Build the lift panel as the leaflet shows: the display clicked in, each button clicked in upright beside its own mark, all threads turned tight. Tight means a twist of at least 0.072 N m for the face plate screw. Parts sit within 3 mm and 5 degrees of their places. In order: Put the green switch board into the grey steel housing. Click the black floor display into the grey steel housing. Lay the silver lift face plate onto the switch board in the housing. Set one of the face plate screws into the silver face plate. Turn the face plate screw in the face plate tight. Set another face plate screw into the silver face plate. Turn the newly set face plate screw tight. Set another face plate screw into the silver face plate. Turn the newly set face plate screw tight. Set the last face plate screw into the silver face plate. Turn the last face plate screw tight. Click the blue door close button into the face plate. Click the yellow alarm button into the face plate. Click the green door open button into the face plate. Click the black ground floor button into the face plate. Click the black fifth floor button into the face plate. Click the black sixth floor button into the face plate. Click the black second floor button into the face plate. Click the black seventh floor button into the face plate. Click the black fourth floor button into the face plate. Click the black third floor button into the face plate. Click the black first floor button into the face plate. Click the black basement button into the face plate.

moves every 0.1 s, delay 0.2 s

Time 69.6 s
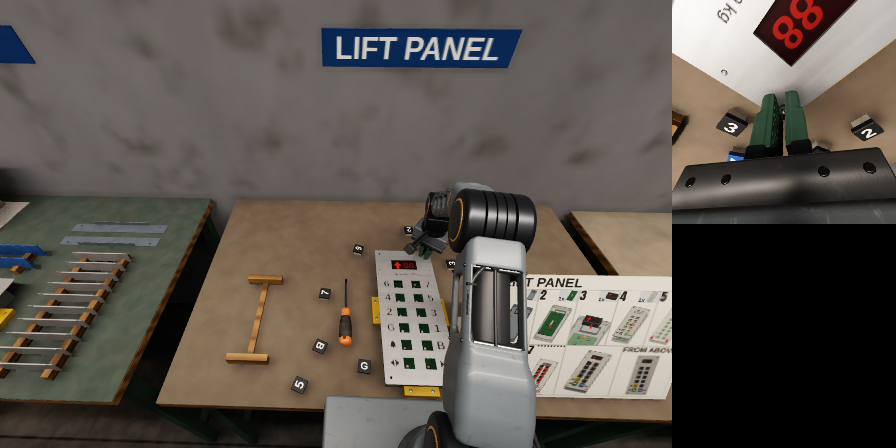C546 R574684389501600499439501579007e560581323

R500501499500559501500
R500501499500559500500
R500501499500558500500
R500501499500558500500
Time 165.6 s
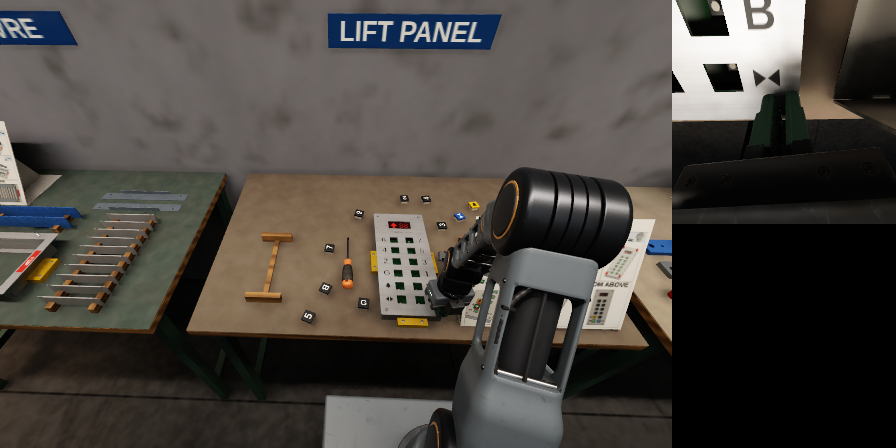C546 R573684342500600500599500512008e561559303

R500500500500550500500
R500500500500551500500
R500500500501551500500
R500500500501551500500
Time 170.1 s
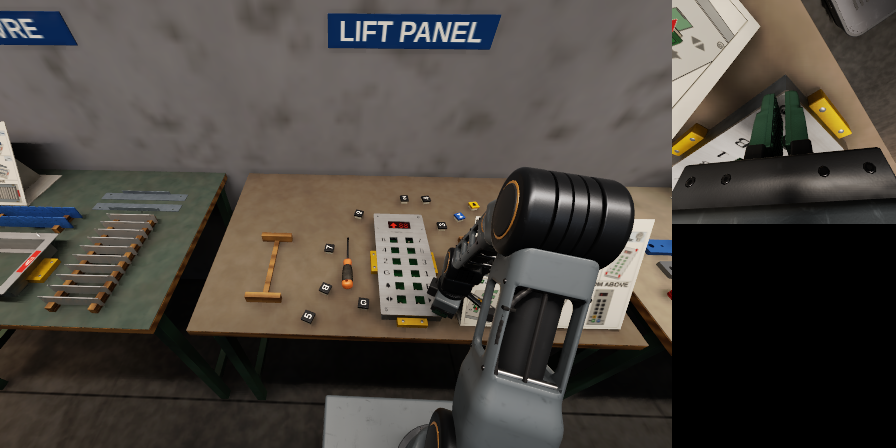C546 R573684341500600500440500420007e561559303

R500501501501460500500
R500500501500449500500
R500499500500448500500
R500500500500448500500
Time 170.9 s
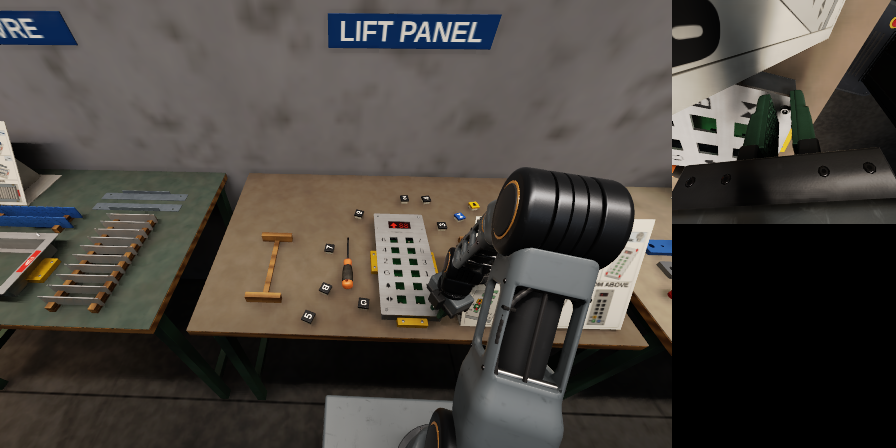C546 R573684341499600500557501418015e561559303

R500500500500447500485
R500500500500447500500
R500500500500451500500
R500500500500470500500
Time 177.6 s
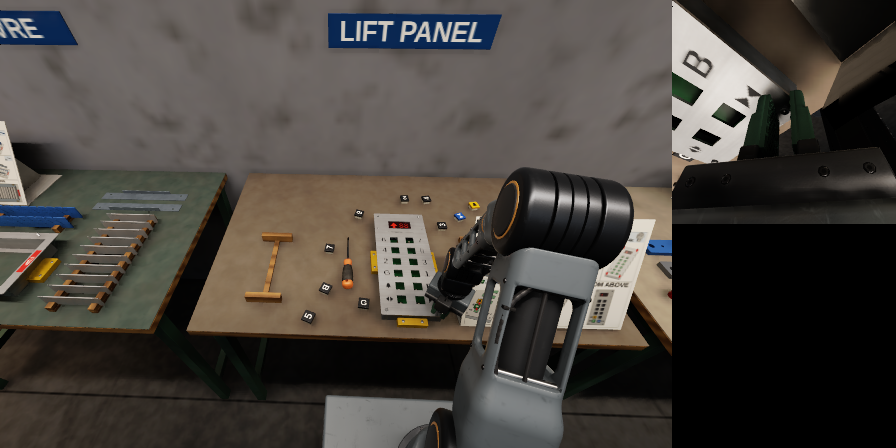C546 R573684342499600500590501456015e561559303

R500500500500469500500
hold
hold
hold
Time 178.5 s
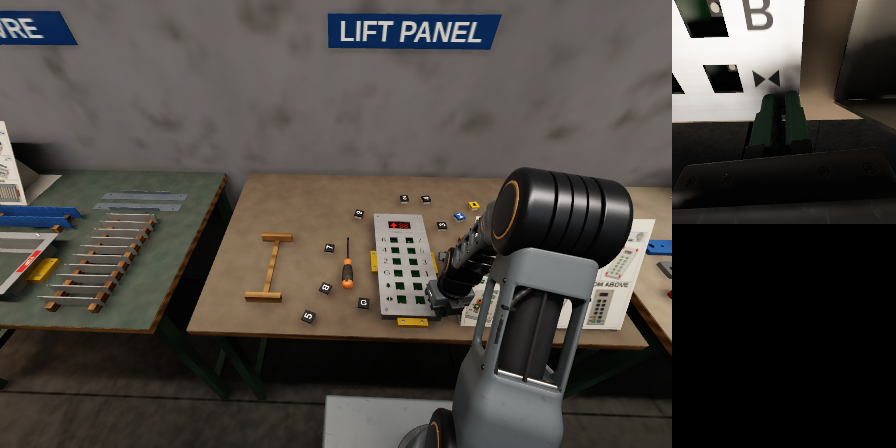C546 R573684342500600500600500499008e561559303

R500500500500551501500
R500500500500551501500
R500500500500551500500
R500500500500552500500
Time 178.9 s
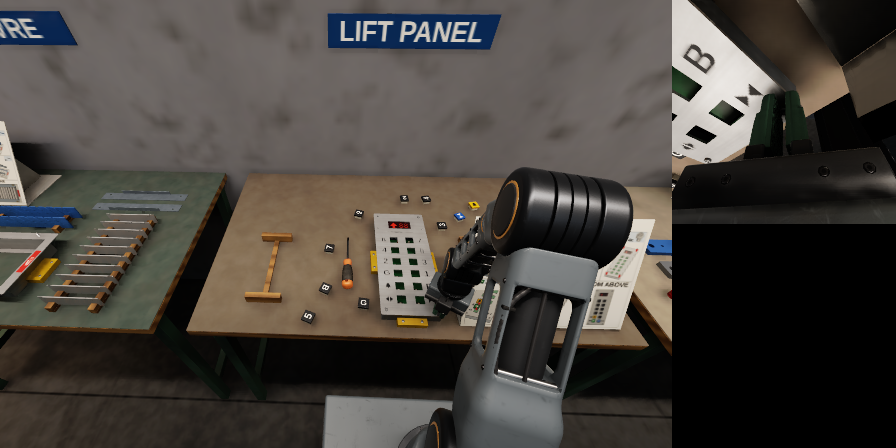C546 R573684342500600500571500430008e561559303

R499500500500551501500
R499500500500551501500
R499500501500551500500
R499500501500551500500
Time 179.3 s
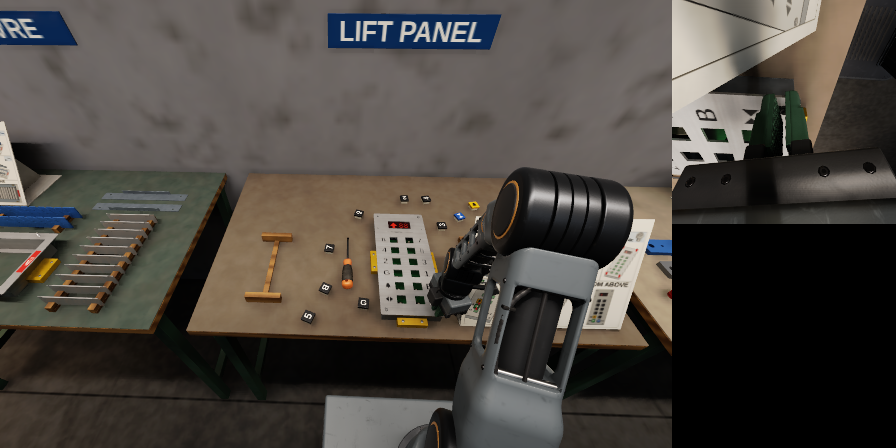C546 R573684341500600500502500400008e561559303

R499500501501548500510
R499500501501534500507
hold
R500500501500484500500
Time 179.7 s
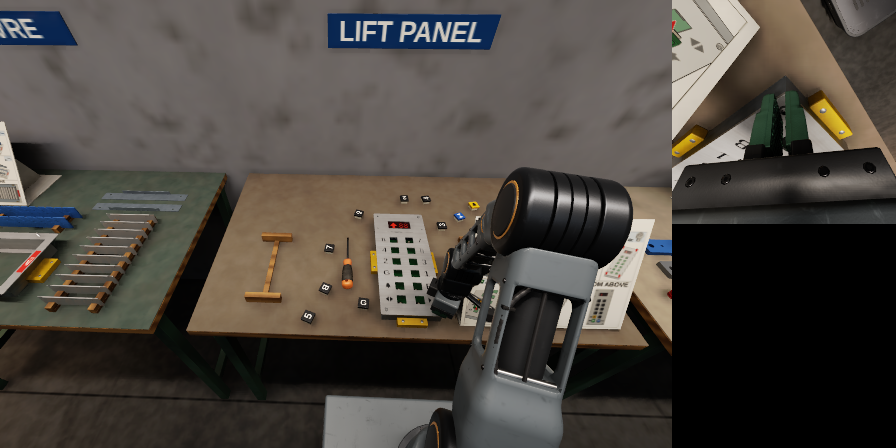C546 R573684341500600500439500420010e561559303

R500500500500460500500
R500500500500450500500
R500500500500447500500
R500500500500447500500
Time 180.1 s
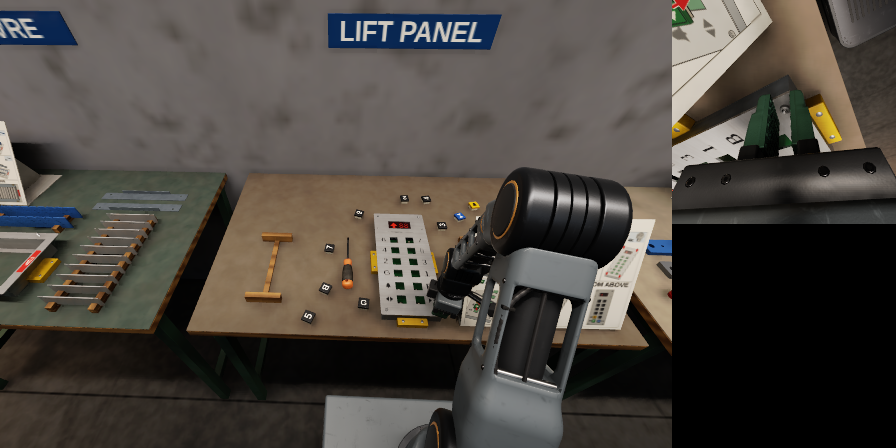C546 R573684342500600500481500402015e561559303

R500500500500448500500
R500500500500447500500
R500500500500447500500
R500500500500447499500
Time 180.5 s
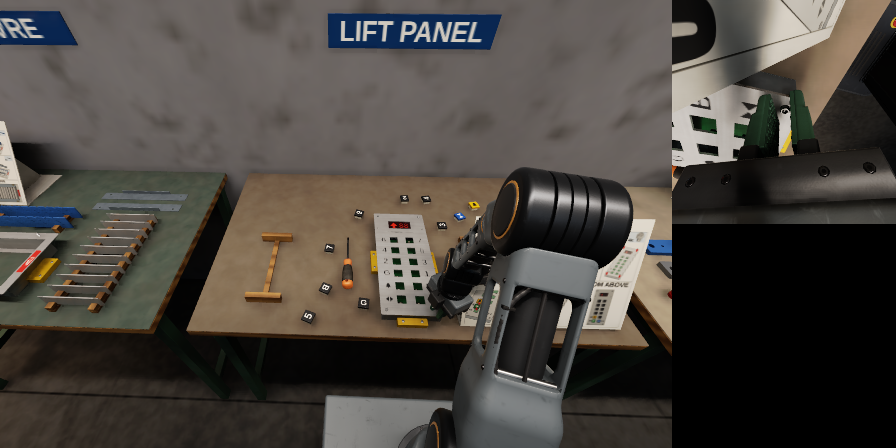C546 R573684342500600501557501418015e561559303

R500500500500448499485
R500499500499448500500
R500499500499451500500
R500500500500470500500
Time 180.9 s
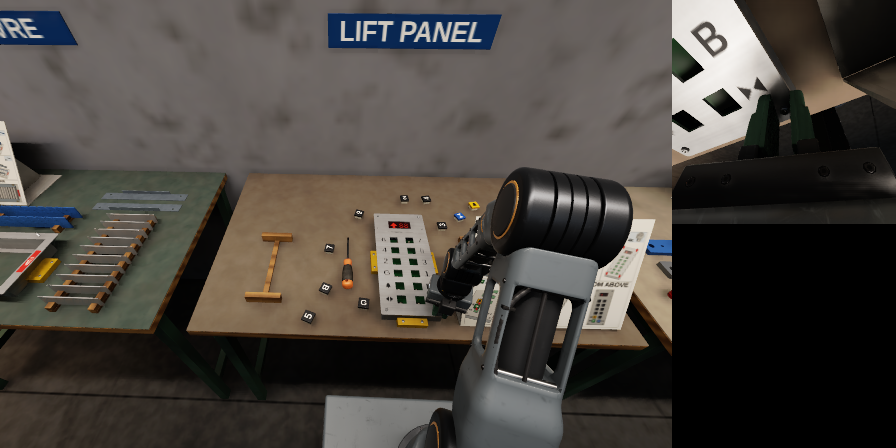C546 R573684341500600500599500484012e561559303

R500500500500489500500
hold
hold
hold
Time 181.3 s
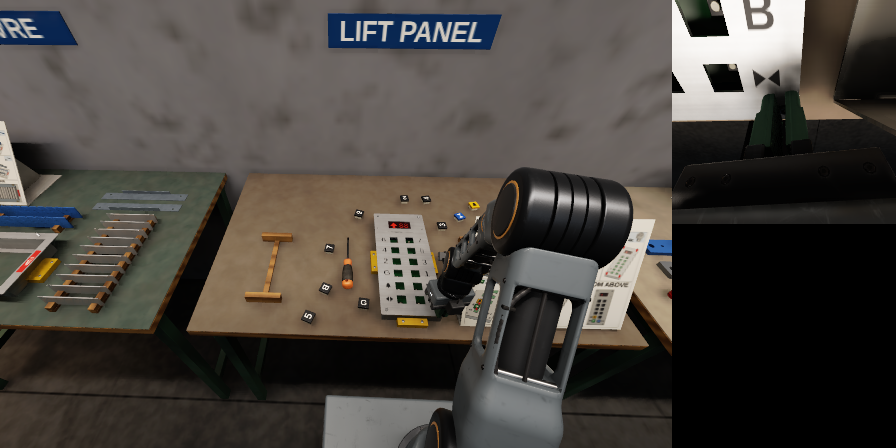C546 R573684342500600500599500512007e561559303

hold
R500500500500522500500
R500500500500544500500
R500500500500551500500
R500501500500551500500
R500500500500550500500
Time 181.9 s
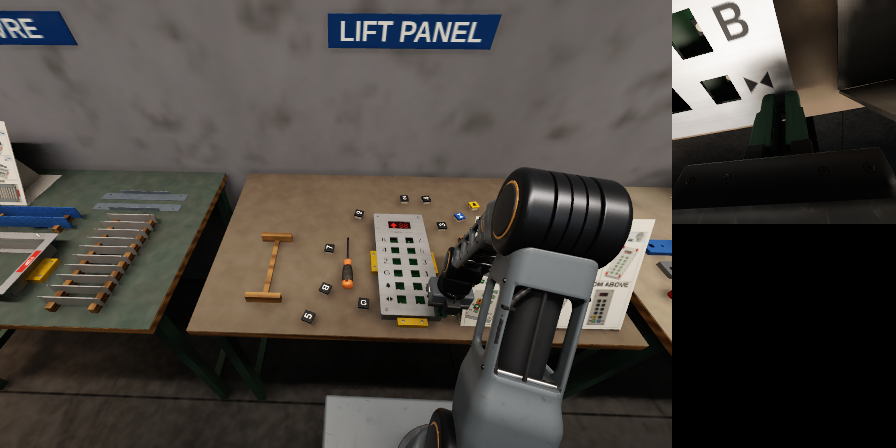C546 R573684342500600500595500470007e561559303

R500500500501550500500
R500501500501551500500
R500501500500552500500
R499501501500551501500
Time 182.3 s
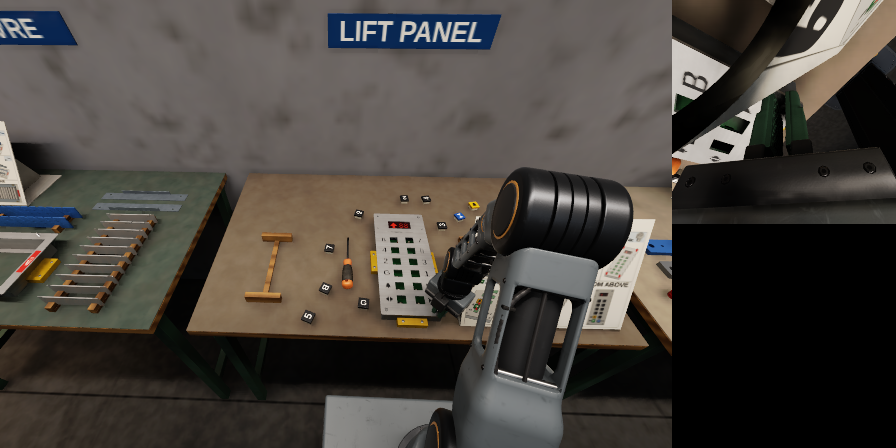C546 R573684341500600500548500412007e561559303

R499501501500551501500
R499501501500551500500
R500501501500549500510
R500501501501534500507
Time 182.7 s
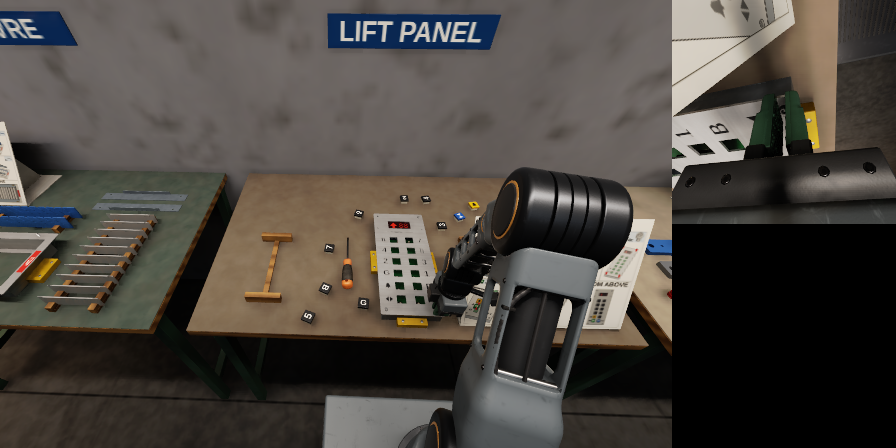C546 R573684341500600500473500404007e561559304

hold
R500500501500484500500
R500501501500459500500
R500500501500449500500
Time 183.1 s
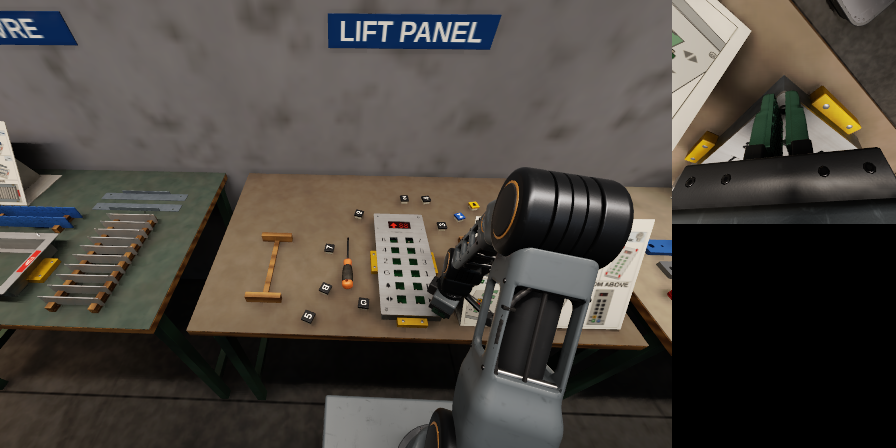C546 R573684341500600500440500420014e561559303

R500500500500447500500
R500500500500447500500
R500500500500447500500
R500500500500448500500
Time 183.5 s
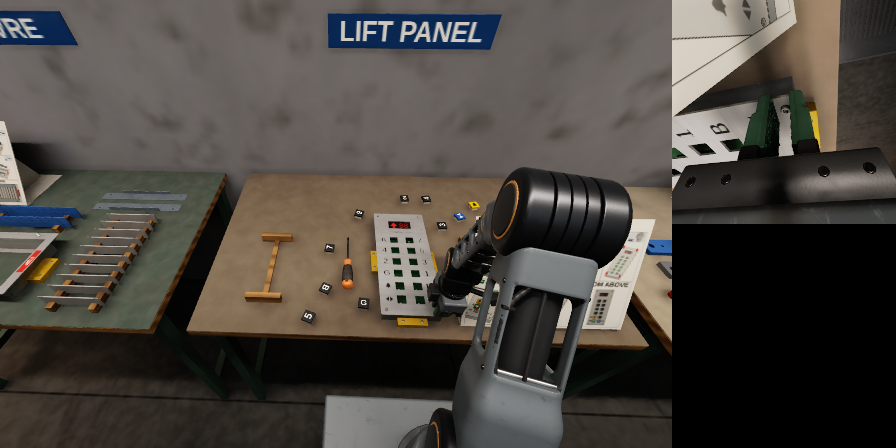C546 R573684342500600500512500401014e561559303

R500500500500448500500
R500500500500448500500
R500499500500448500485
R500499500500448499500
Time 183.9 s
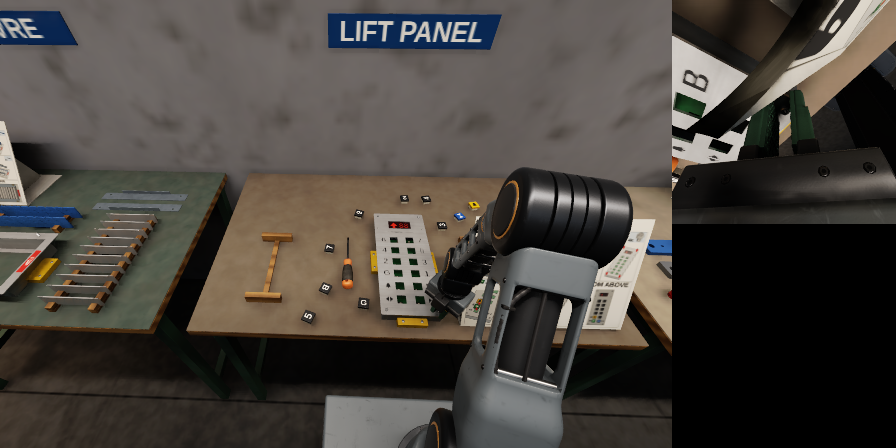C546 R573684342499600500579500439014e561559303

R500500500500451499500
R500500500500469500500
R500500500
hold
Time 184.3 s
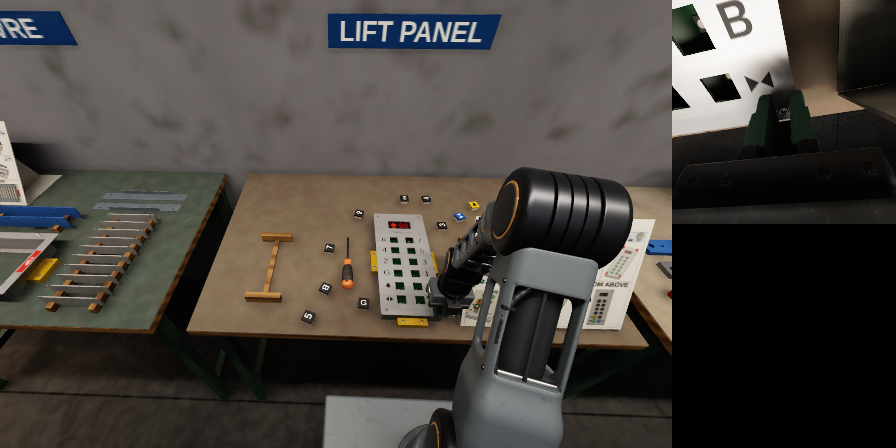C546 R573684342500600500600500507009e561559303

hold
hold
hold
R500500500500521500500
R500500500500543500500
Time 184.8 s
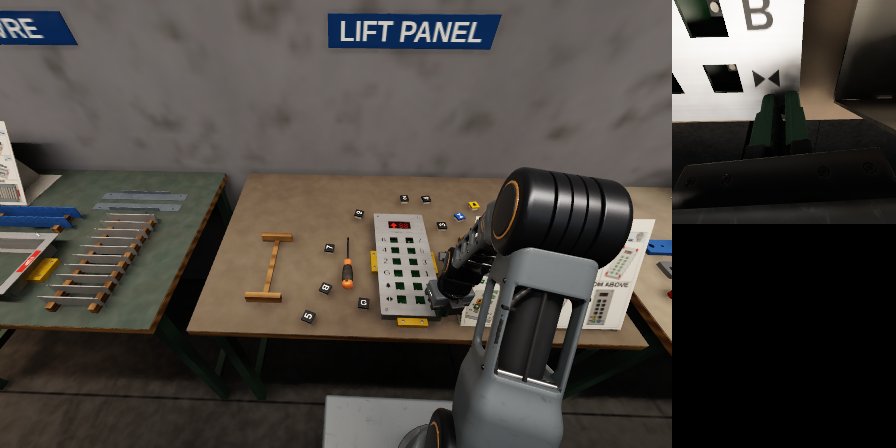C546 R573684342500600500599500511007e561559303

R500500500500550500500
R500500500500551500500
R500500500500551500500
R500500500500552501500
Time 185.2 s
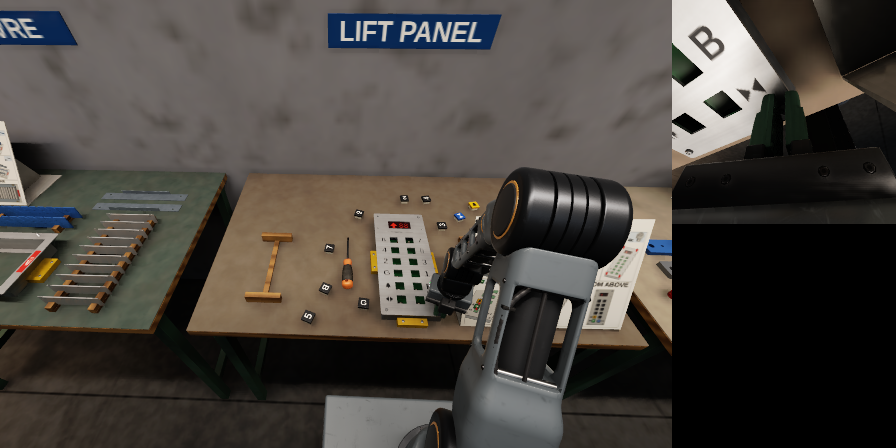C546 R573684342500600500583500445007e561559303

R500500500500551501500
R500500500500551500500
R499500501500551500500
R499500501501550500500
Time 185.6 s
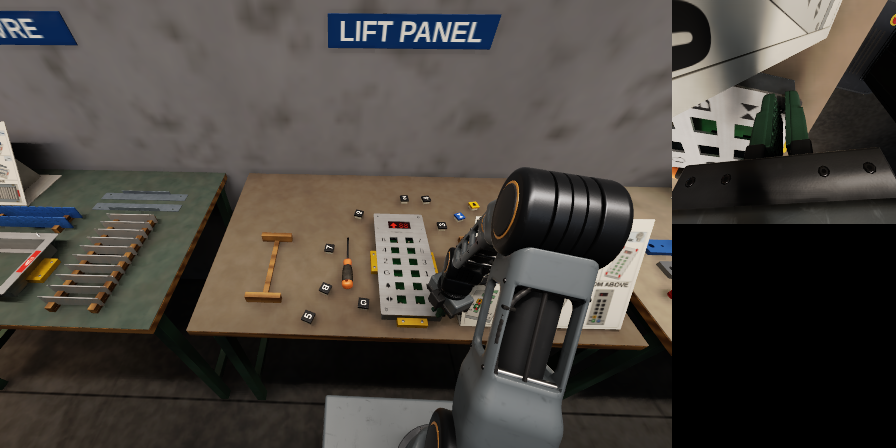C546 R573684341500600500520500402007e561559303

R499500501501551500500
R499500501500548500510
R500500501500534500508
hold
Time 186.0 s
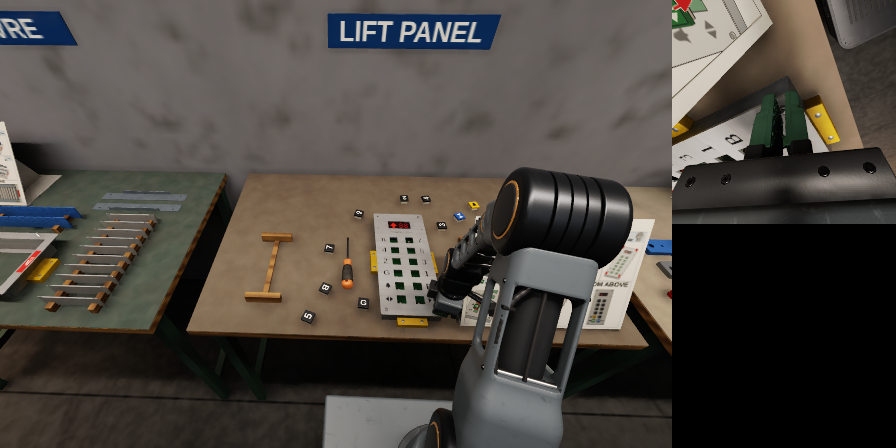C546 R573684341500600500447500415007e561559303

R500500501501482500500
R500501501501455500500
R500500500500443500500
R500500500499441500500
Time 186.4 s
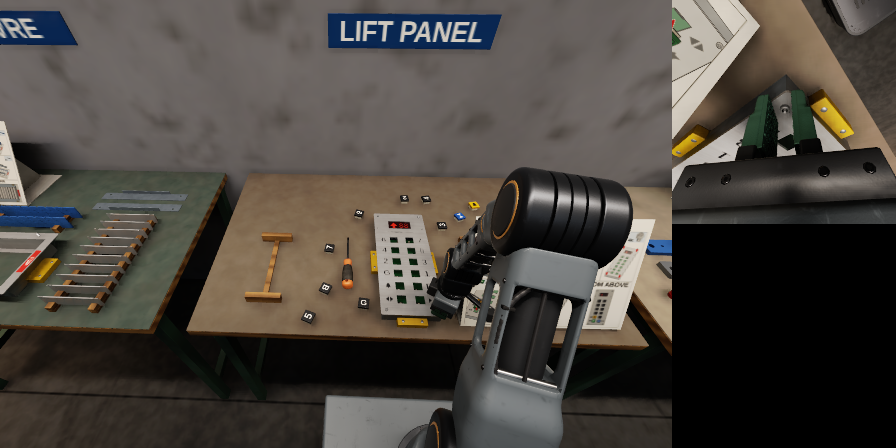C546 R573684342500600501466501406015e561559303

R500500500500441500500
R500500500500441500500
R500500500500441500500
R500501500500442500500
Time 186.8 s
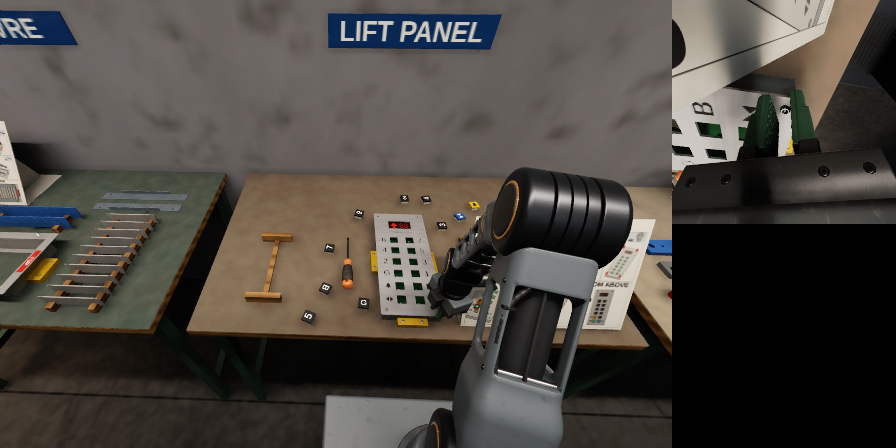C546 R573684341500600500551500414015e561559303

R500501500500442500500
R500501500500445499500
R500501500500466499500
R500501501500488500500
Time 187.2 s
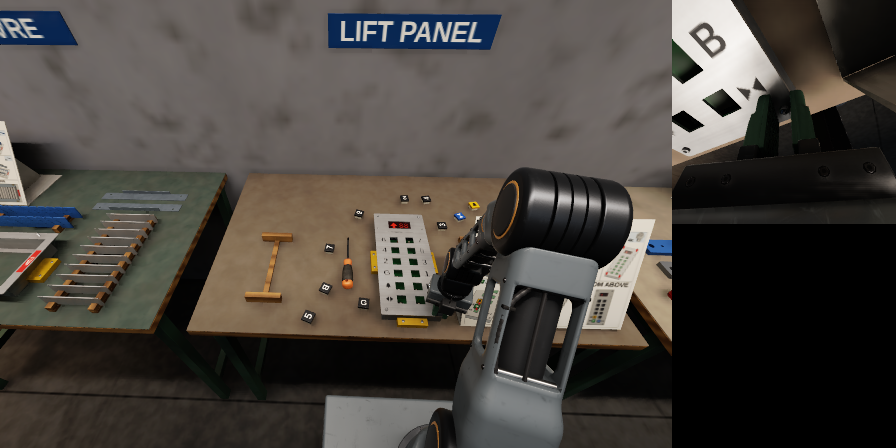C546 R573684341500600500599500483015e561559304

hold
hold
R501500500500500500485
R501499500500503500500
R500499500500518500500
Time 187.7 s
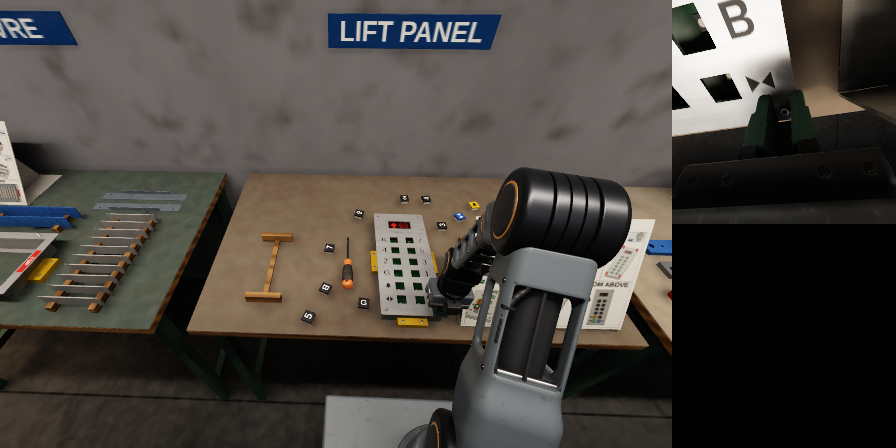C546 R573684342500600500600500494015e561559304

R499500500500534500500
R500500500500541500500
R500500500500543500500
R499500500500543500500
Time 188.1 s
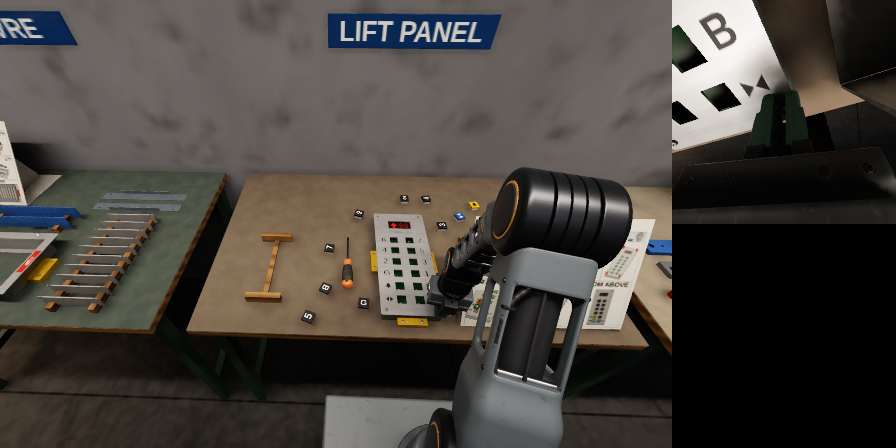C546 R573684342500600500592500461007e561559303

R499500500500541500500
R499500500501535500500
R500500501501528500500
R500500501500520501500
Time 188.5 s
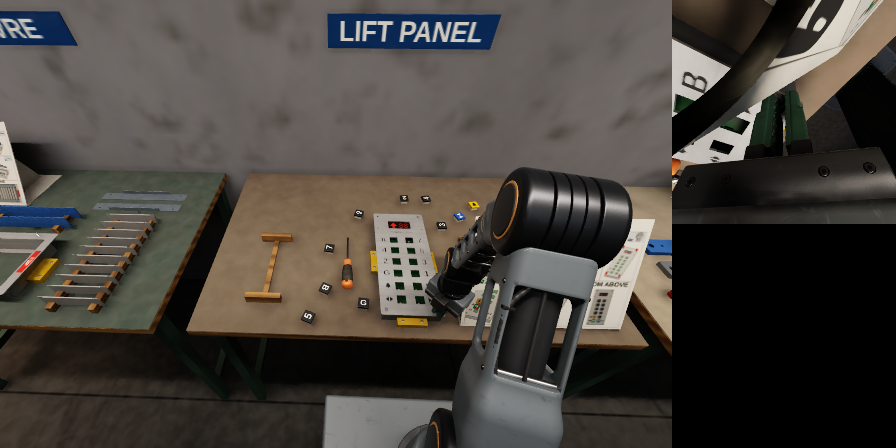C546 R573684341500600500553500415007e561559303

R500500501500512501500
R500500501500506500500
hold
hold
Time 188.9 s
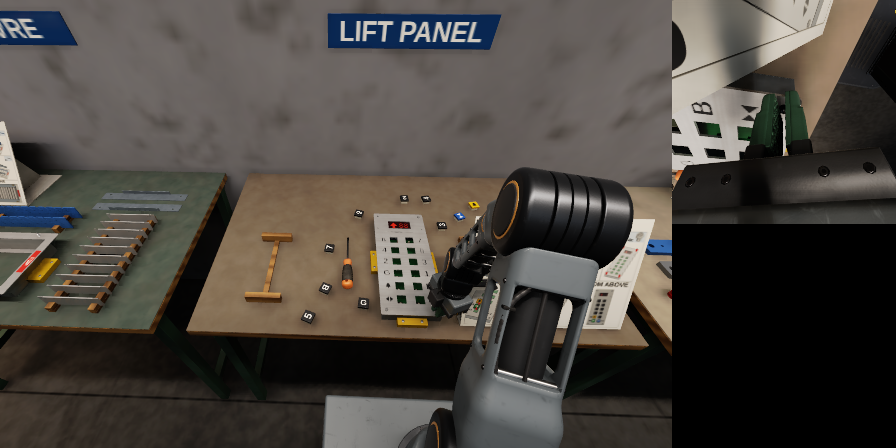C546 R573684341500600500529500404007e561559303

R499500501501507500500
R499501501501513500500
R499501501500512500500
R500501501500508500500
